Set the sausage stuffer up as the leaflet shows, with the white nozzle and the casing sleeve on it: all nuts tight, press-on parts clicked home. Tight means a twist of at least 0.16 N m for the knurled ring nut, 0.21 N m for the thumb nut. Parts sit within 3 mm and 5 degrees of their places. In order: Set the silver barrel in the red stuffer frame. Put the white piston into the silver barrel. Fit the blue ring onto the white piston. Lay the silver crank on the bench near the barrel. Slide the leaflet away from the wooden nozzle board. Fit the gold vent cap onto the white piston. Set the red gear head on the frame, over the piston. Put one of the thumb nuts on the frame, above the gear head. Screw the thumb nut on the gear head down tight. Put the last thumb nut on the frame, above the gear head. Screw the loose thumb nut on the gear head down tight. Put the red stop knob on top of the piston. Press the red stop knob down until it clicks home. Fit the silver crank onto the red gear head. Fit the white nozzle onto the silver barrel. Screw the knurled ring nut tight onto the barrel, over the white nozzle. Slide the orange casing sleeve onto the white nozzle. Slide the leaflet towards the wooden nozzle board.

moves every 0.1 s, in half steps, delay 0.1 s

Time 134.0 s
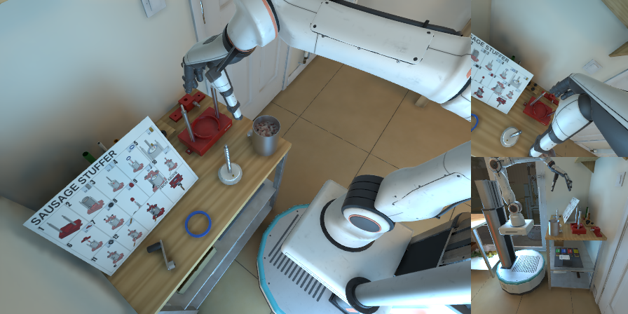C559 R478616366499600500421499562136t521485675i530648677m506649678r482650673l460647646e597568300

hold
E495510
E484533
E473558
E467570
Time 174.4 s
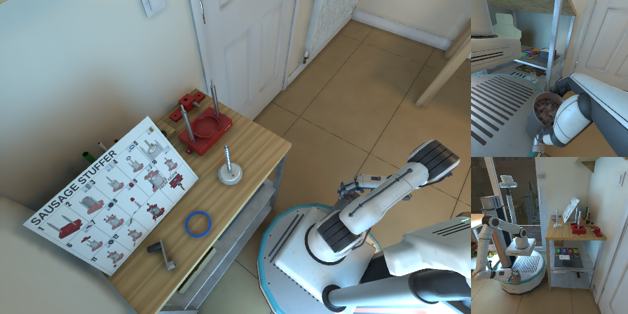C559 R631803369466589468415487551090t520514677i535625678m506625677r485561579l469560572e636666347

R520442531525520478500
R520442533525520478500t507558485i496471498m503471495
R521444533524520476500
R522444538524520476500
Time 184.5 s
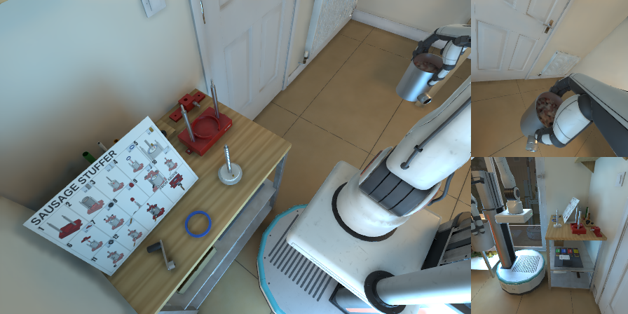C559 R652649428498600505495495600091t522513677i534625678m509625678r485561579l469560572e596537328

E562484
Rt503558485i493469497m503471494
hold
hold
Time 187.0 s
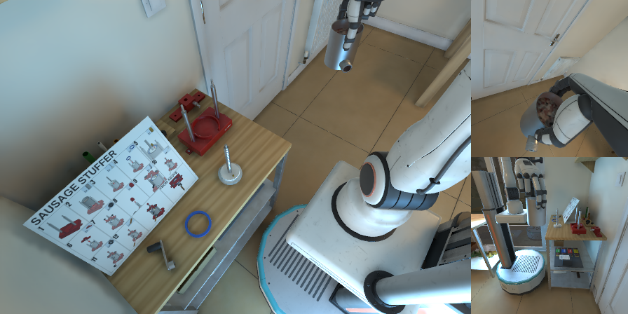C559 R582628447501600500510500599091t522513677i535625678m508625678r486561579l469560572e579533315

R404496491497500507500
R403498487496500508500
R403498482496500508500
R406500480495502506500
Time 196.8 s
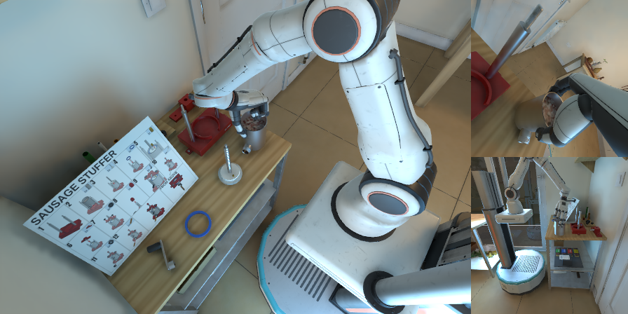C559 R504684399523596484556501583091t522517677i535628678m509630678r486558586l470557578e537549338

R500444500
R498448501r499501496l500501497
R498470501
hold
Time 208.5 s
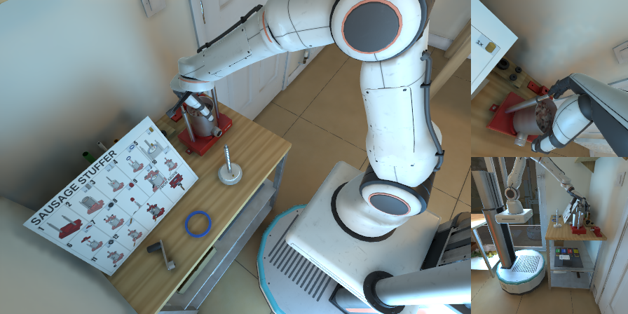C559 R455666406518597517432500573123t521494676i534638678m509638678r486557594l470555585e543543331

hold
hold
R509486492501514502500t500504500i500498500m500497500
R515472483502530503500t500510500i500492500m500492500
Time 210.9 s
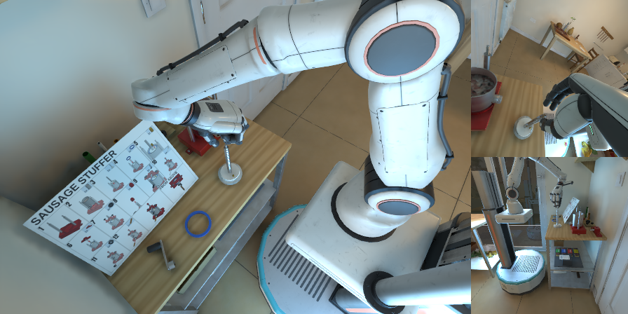C559 R482654362500600500589500545033t521540677i534593678m509594678r486557593l470556584e543541320

R503500501
R502512499
R501524497498502501500
R499536496
R499542496497500502500
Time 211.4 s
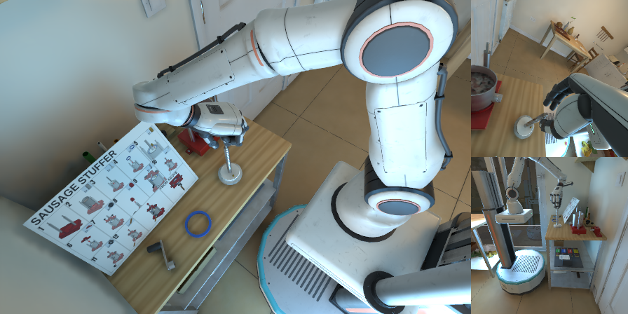C559 R482656361500600500590500545034t521539677i534594678m509594678r486557594l470556584e541542320

R501540497
R504532499
R504524499
R502518499
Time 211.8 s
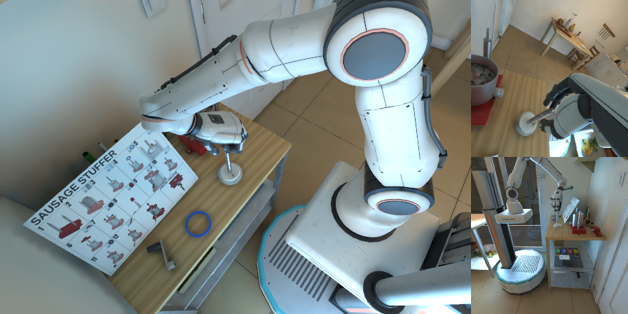C559 R481666361499600498590501544034t521539677i534594678m509594678r486557594l470556584e537544321

R502510499
hold
hold
hold
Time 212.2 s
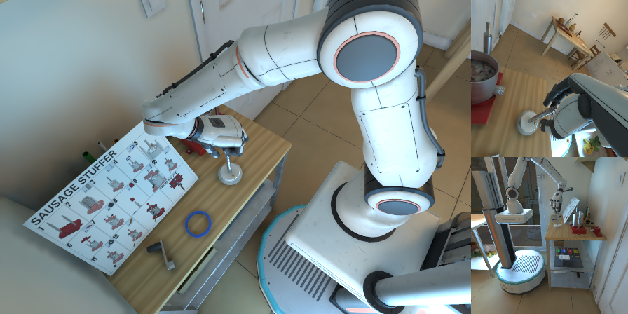C559 R481668360499600498590502544034t521539677i534594678m509594678r486557594l470556584e536545321

Rt500507500i500495500m500494500
hold
Rt500506500i500495500m500494500
Rt500505500i500495500m500494500
Rt500505500i500495500m500494500
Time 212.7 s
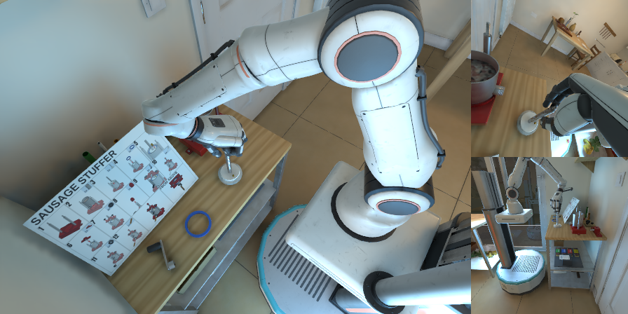C559 R481668360499600498590502544022t521545677i534589678m509588678r486557594l470556584e536545321

Rt500505500i500495500m500499500
Rt500506500i500495500m500501499
R501498502i500495500
Rt500505498i499498499m500495498
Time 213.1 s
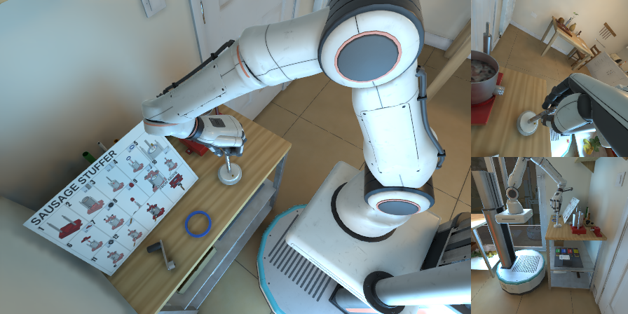C559 R481668360499600498590502544012t521552677i534583678m509586678r486557594l470556584e536545321

Rt501511495i499496497m500491497r500500496l501501497
Rt502514494i499495497m500490496l501501496
Rm500491497r500500496
Rr500500496l501501497
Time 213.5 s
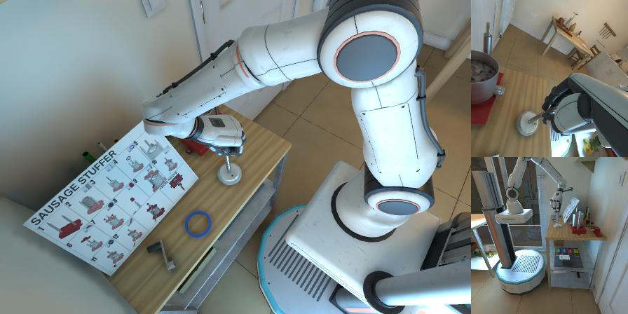C559 R481669361499600498590502544005t522555675i533579676m509584677r486557590l470556582e536545321

Rt500513496r500500496l501501497
R503492501t500514495i499495499r500501496l500501497
R503482501m499491497r500501496l500500497
R503468501t500516494i498494498m499490496r499501496l500501497
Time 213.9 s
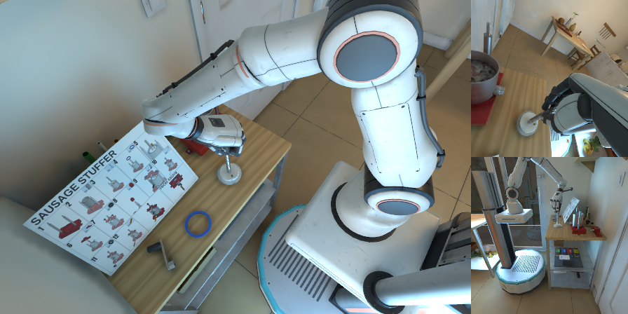C559 R481668361499600498590502544005t523555676i534579677m509583678r486558586l470558578e536545321

R502458499t500518494i498493498m499489495r499501496l500501497
R502460499t500519493i498493497m499488494l500501497
Rr500502498
Rr500502498
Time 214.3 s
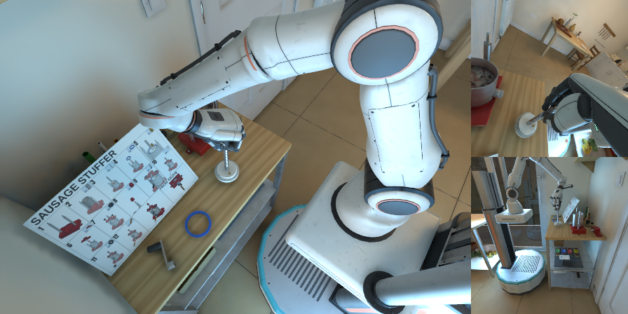C559 R481661360499600498590502544004t522556676i533579677m508583678r486559581l469559574e540543320

R503498501
hold
R509484506501494497500
R518466512501480494500
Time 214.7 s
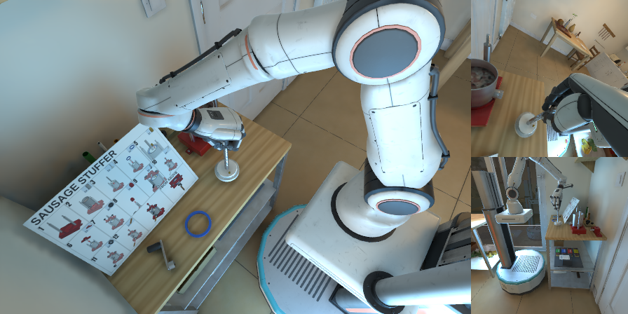C559 R481661361499600498590502544004t522556675i533579677m508583678r486560580l469559573e540543320

R525446515501464494500
R523430516501450497500
R515424511500442500500
R506424508501438504500
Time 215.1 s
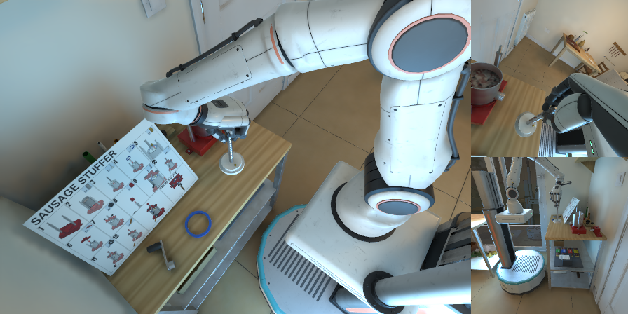C559 R485651364502600499576499565004t522556675i533579677m508583678r486560580l469559573e550538317

R501424504499438506500t499518493i499494498m500488494r499501499
R501424504497438507500
R495428513497440507500
R486434529499440506500
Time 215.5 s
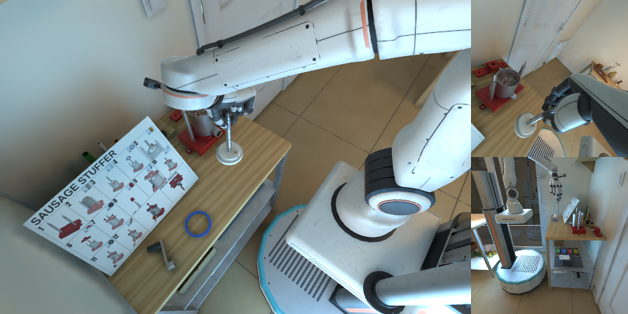C559 R485635365499600498538502592004t522556675i533579677m508583678r485561579l469559572e572534312

R471442549501440502500
R457446568504440499500
R451452580506440498500
R450454583507440500500
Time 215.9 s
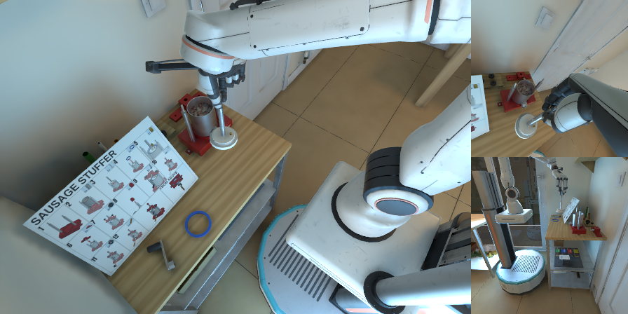C559 R479623375500600497492503600003t522556675i533579677m508583678r485561579l469559572e581533309

R452454582507442500500
R454454578507446500500
R455460572507450500500t498518493i499495498m500487494
R461468566507452503500
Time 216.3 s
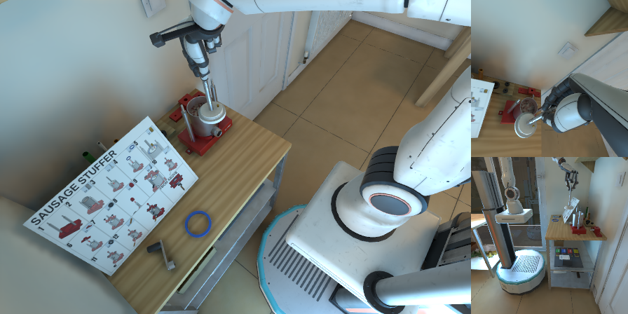C559 R469614392504600502450500587003t522556675i533579677m508583678r485561579l469559572e575533312

R467496557503458505500
R469536550501464509500
R474562540500472510500
R485564527498482511500
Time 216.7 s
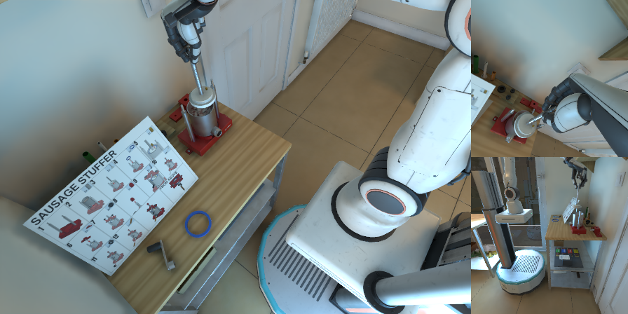C559 R460613405501600506424497565004t522556675i533579677m508583678r485561579l469559572e567534319

R493542515500490510500
R499518506
hold
hold
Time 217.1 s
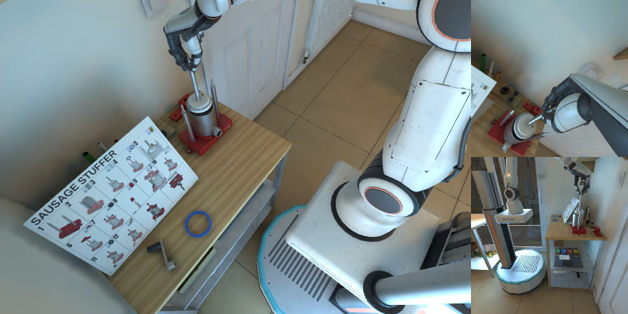C559 R458623409496600505419494558004t522556675i533579677m508583678r485561579l469559572e564535324

hold
Rt497517494i499496499m500486493
hold
R502496496
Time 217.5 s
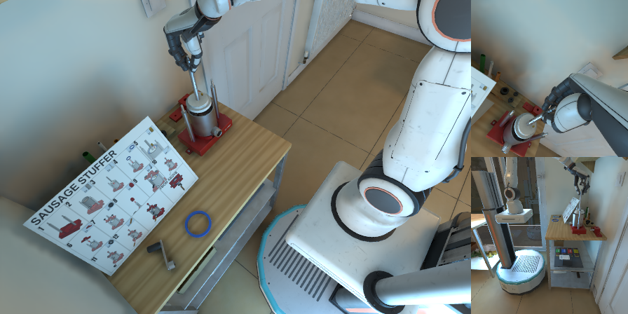C559 R457624409496600505419493558004t522556675i533579677m509583678r485561579l469559572e564535324

hold
hold
R502496499
hold
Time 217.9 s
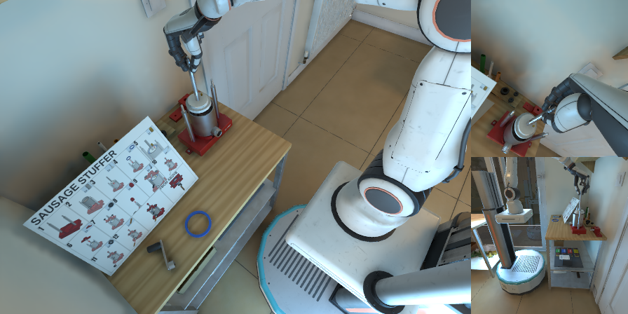C559 R457624409496600505419493558004t521556676i533578677m509583678r485561579l469559572e564535323

hold
R505496497500508500500
R507500495500516500500
R505502494500516500500
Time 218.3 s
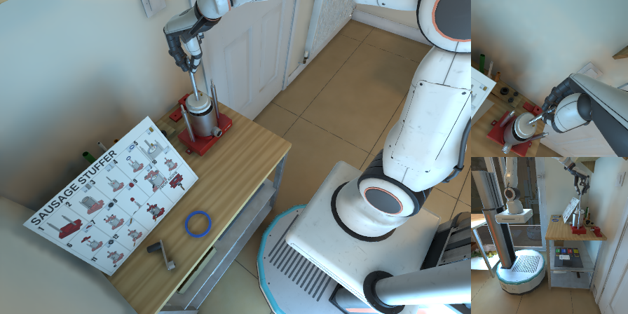C559 R457624409496600505420494560004t521555676i533578677m509583678r485561579l469559572e564535323

R504502495502514499500
R503502498502508499500
R503504498
R504506499
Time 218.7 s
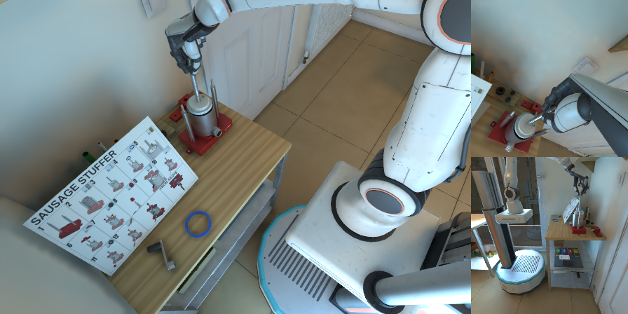C559 R458625408497600505427494568004t521555676i533578677m509583678r485561579l469559572e564535322

R503508498
R502508499
R502508499t498518493i500497499m498485492
R503506501
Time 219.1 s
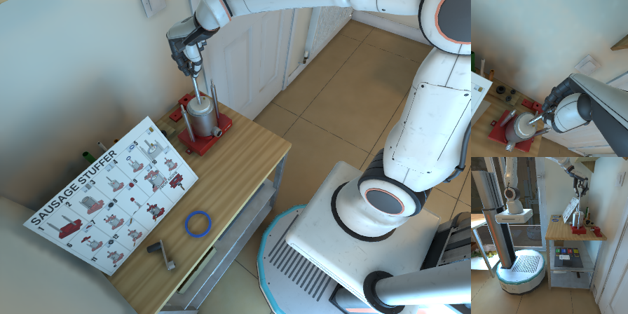C559 R458628408497600506427494568004t521555676i533578677m509583678r485561579l469559572e564535323

R504506499
R503506498
R502506499
R502506499
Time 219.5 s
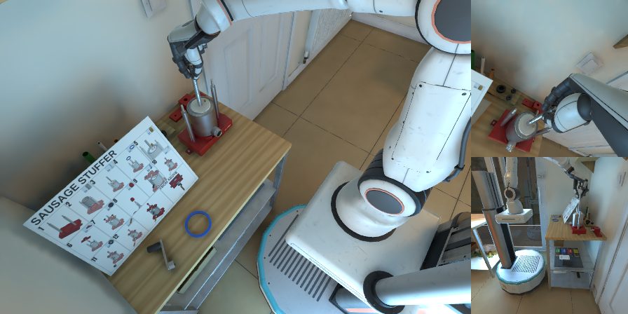C559 R458630408497600505427494568003t521556675i534578677m508583678r485561579l469559572e563536323

R503506501
R503508498
R503508498
R503508498
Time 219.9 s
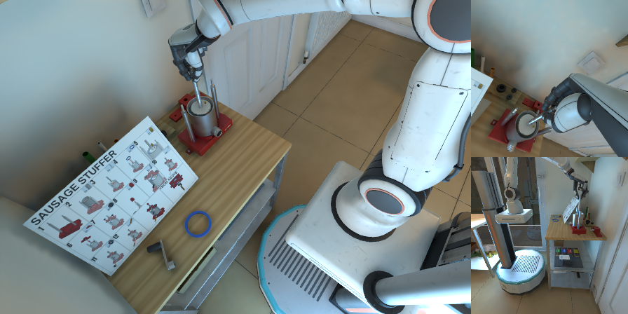C559 R458633408497600506427494568003t521556675i534578677m508583678r485561579l469559572e562536324

R502496499
hold
R503496501
hold
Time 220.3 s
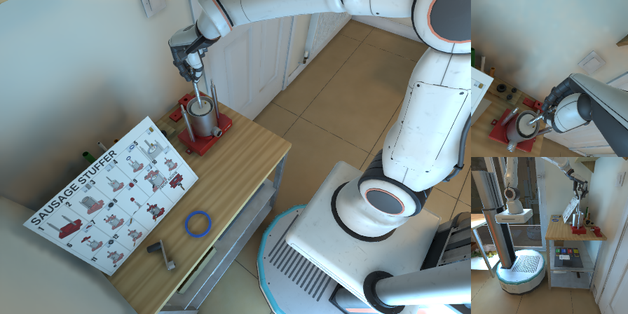C559 R458633408497600506427494568003t521557675i534578677m507583677r485561579l469559572e562536324

Rt497516494i499498499m500484492
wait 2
R502500499
R502504499501502502500
R502496499500500500500
hold
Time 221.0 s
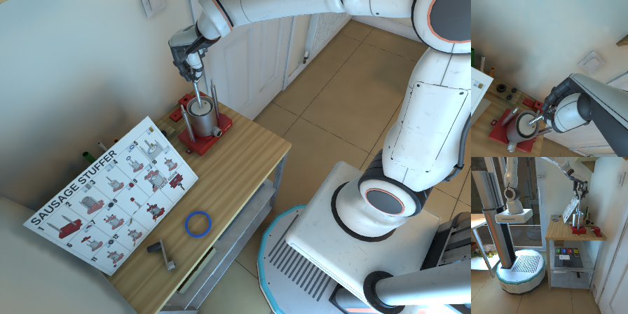C559 R458633408497600506427493568003t521556675i533578676m507583677r485561579l469559572e562536324

R503496501
hold
hold
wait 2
R503496501501498502500
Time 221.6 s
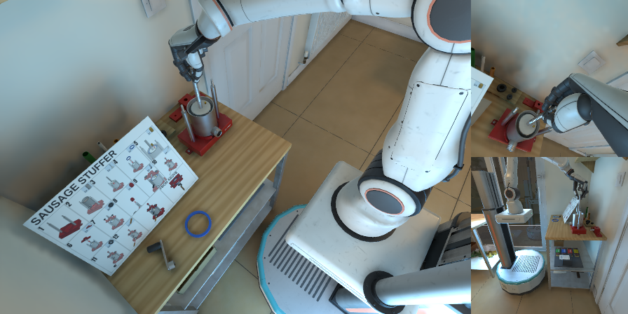C559 R458633408497600505427494568003t521556675i533578676m507583677r485561579l469559572e562536324

R503496501501492502500
R503498501500490500500
R502498499500490500500
hold
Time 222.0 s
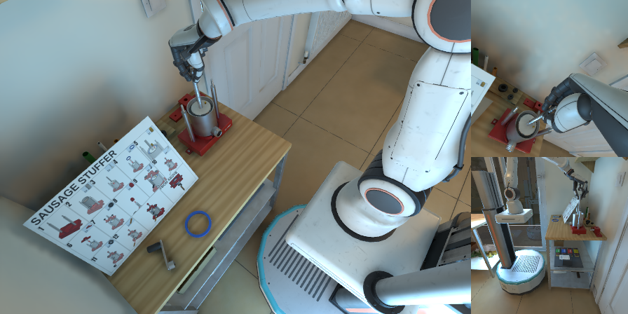C559 R458633408497600506424494564003t521556675i533578676m507583677r485561579l469559572e563536324

R503498501
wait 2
R503500501t497512496i499499500m500488494
Rt499504499i500499500m500496498
R503500498t500499500i500501500m500501500l500500501
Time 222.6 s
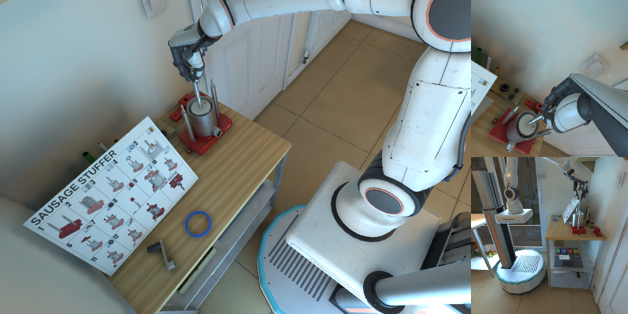C559 R458633408496600506422494562003t521556675i533578677m507583677r485561579l469559572e563536324

Rt500499500m500501500l500500501
Rt500498500i500502500m500501500l501500500
Rt500498500i500503500m500502500l501500500
R503500501t500493500i500507500m500505500r500499502l501499501
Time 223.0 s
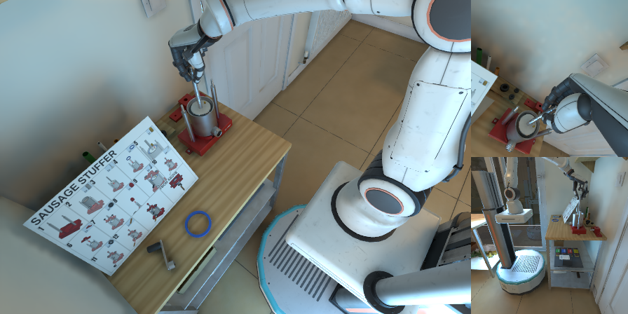C559 R458633408496600506422493562007t521554676i534580677m507585678r485561579l468559573e563536324

Rt500489501i500512501m501510500l500499502
Rt500490501i500511501m501507500r501497508l501497507
Rt500493501i500505501m501502500r500498506l501499505
Rt500497500m501498500r500499504l501499503
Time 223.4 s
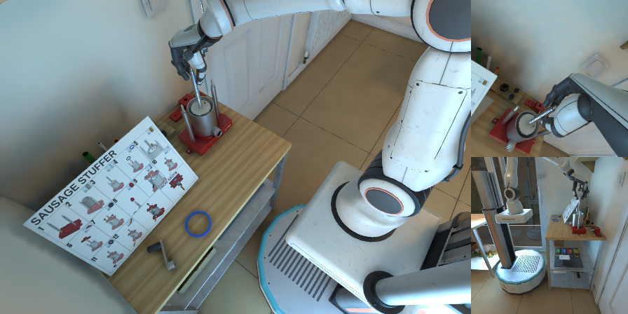C559 R458633408496600506422494562027t521544676i534592678m508594678r486559583l469557576e563536324

Rr500500503l501500502
Rt500499500l501500502
Rr500500503l501500502
Rr500500503l500500502
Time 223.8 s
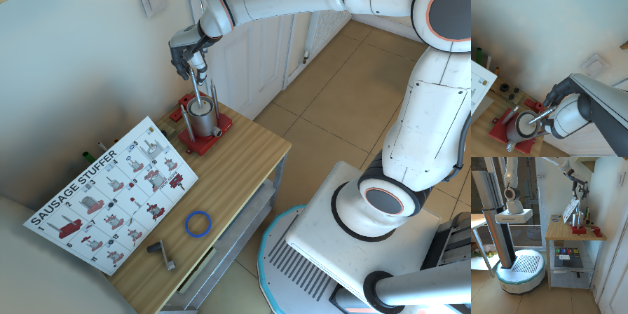C559 R458633408496600506422494562030t521541676i534592678m509592678r486558589l469556580e563536324

Rr500500503l500500502
R502494499r500500503l500500502
R503474498l501500502
R505452497
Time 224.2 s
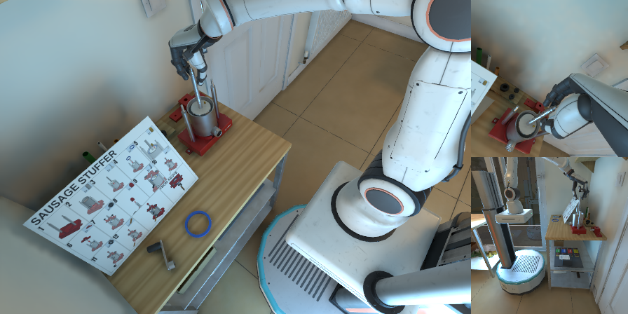C559 R458633408496600506422494562030t521541677i534592678m509592678r486558592l469556583e563536324

R505440497l501499501
R503446498
R503466498
R502486499
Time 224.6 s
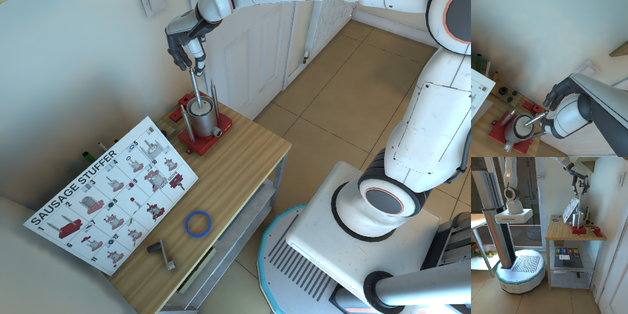C559 R459622407496600506422493562030t521541677i534592678m509592678r486558593l470555585e566535321

hold
R502500499
hold
Rt500494501i500508502m499495497
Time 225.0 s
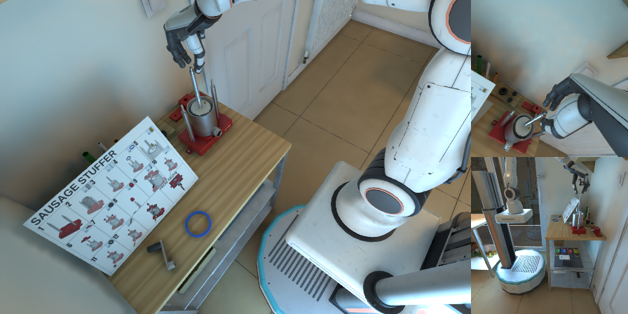C559 R459621407496600506422494562030t521541677i534592678m509592678r486558594l470555585e566535321

Rt500477503i497527504m498478480
Rt500458502i494542502m499469453
Rt501456498i490543496m501477444
Rt501468495i492527494m501496458
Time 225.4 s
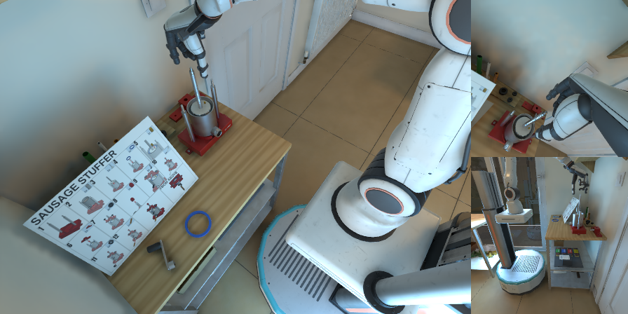C559 R459621407496600506422494562068t521507680i529630682m507563640r486558594l470555585e566535321

Rt500484496i494512496m501500480
Rm500500492
Rm500500495
Rm500501496
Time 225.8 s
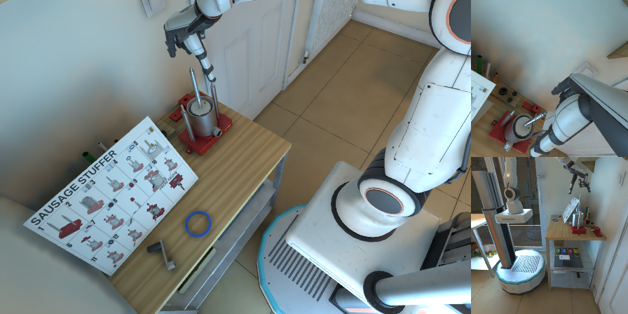C559 R459621407496600506422494562099t521484675i521648676m508561608r486558594l470555585e566535321

Rt500507502i500498501
R502500489497508499500t500513502i500492502
R501502477494516499500t500515501i500489501
R502502460491526501500t500511500i500489501
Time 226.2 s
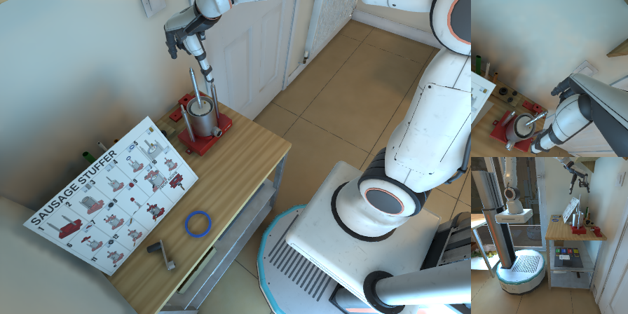C559 R459621406497600504425495565086t521495677i521642678m508562605r486558594l470555585e566535321

R501502446488536501500t500508499i500489500
R502504436487544499500t500510500i500488500
R501506431486548497500t500512500i500489500
R502506426484554499500t500512500i500489500
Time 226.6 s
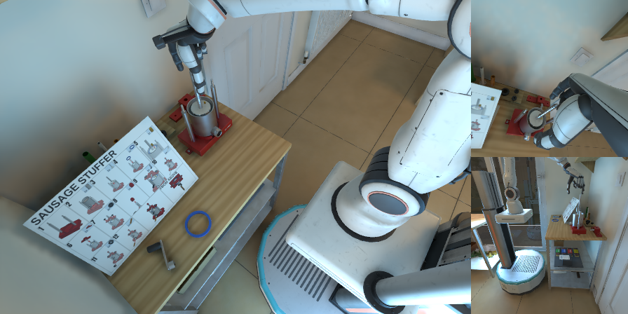C559 R459623393496600496446501584065t521508677i522626678m509562605r486558594l470555585e568534317

R501506421482556498500t500510500i500489500
R502508418482556498500t500508496i500489494
R503510420481556496500t500508490i500489486
R503510420479556498500t501510483i502488480
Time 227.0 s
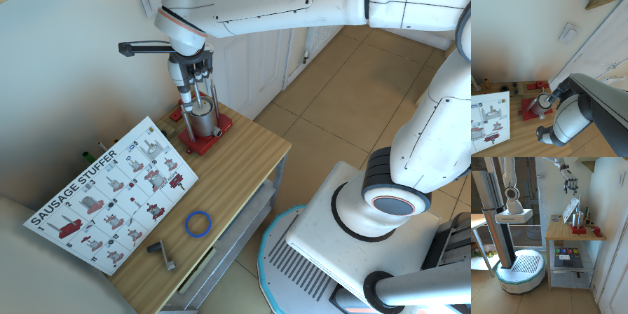C559 R459624376492599486485513598043t521522674i522610674m509562605r486558594l470555585e567534315

R505512419479556498500t501505488i502490486
R506524421479556495500t501504490i502490493
R508540427482556491500t501507493i501491498
R508564434481554484500t502512495i501494499
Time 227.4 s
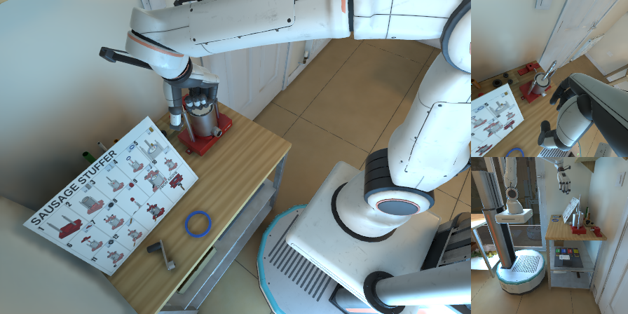C559 R459628359485596478528526592027t523530658i524596657m509562605r486558594l470555585e563535315

R510582440481552479500i500495500
R511594442480552478500t501506500i500496500
R512594443481552479500t500502500
R513598442481554476500
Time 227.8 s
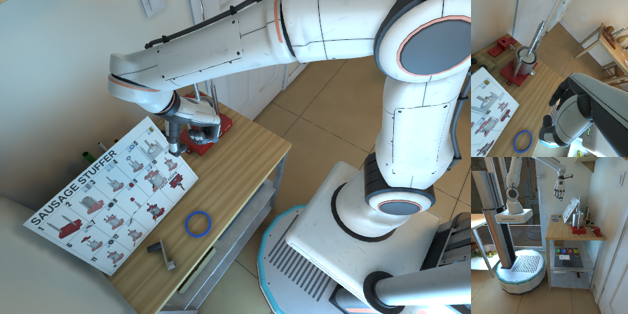C559 R461643347487595472561529573014t524541655i525590657m509562605r486558594l470555585e548539317

R513594445482552478500t500502500
R515594444481552479500t500500499i500498499
R515594444481554479500t500504498i501494498m500500498r500500498l500501498
R515596444481554479500t500501500i500499500m500500501r500499500l500501500
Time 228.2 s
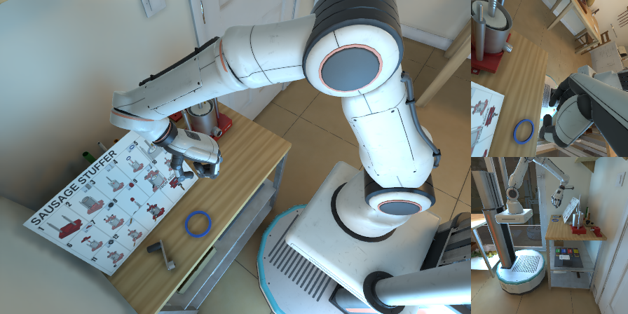C559 R464667333490593465591522534011t524543654i525589656m509562605r486558593l470555585e532547320

R515596444482554481500t501505499i501495498m500500498r500500498l500500499
R515592444482554481500t500500501i500502501m500501502r500500501l500499501
R516590445482554481500
R513576455484544484500i499503501
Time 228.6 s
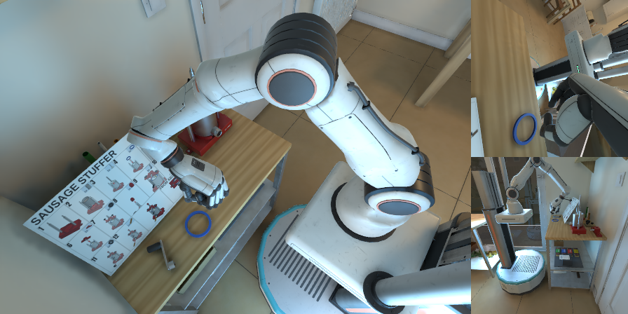C559 R466687320490590459599508493007t525546654i525587656m509562604r486557593l469555584e519558325

R511556466487534492500
R505528482492520498500
R504508495496506501500
hold
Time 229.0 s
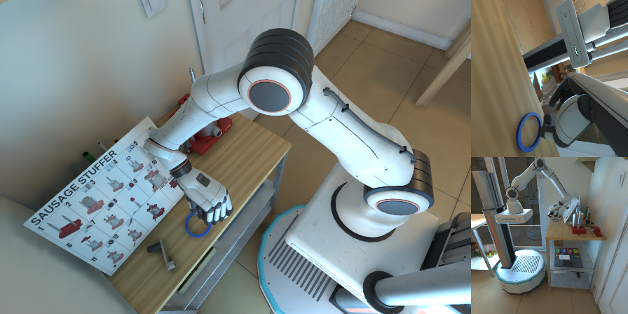C559 R467698314487588455596500472010t524545654i525589657m509562606r486557593l469555584e513565329

hold
hold
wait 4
R501512497
R496528491
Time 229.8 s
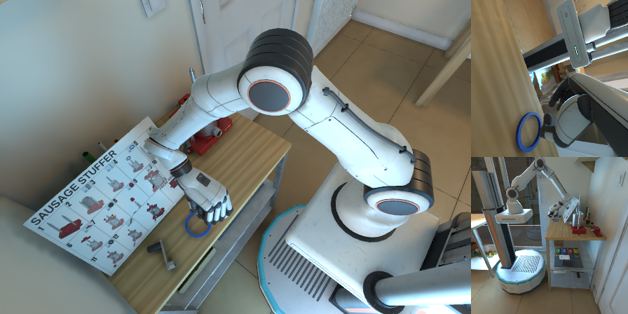C559 R467698314487588454596500473010t524545654i525589657m509562606r486557593l469555584e512565329

R493540483501502502500
R491542480
R495534482
R498522487
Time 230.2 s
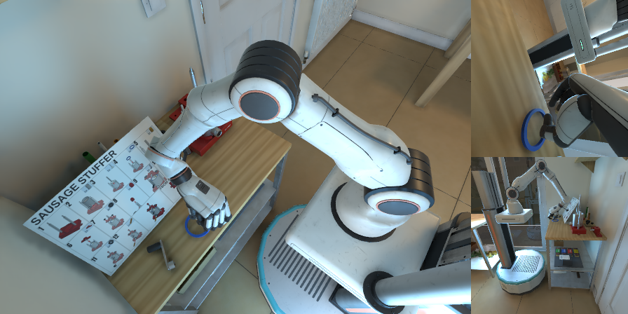C559 R466704311487588455596500472010t524545654i525589657m509562606r486557593l469555584e508570328

R500508493
hold
hold
R503498501
